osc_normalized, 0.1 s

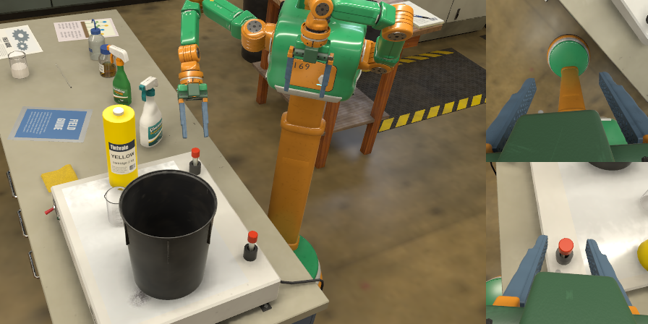R 307 -286 997, 66 29 -70, 40 -92 0, 48. L 279 -10 1186, 0 0 -100, 0 -100 0, 80. Camera 1461 18 1904, -76 -11 -64, -21 97 9

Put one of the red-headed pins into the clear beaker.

[0.003, 0.001, -0.002, 0.000, 0.000, 0.000, -0.20, 0.000, 0.000, 0.000, 0.000, 0.000, 0.000, -1.00]
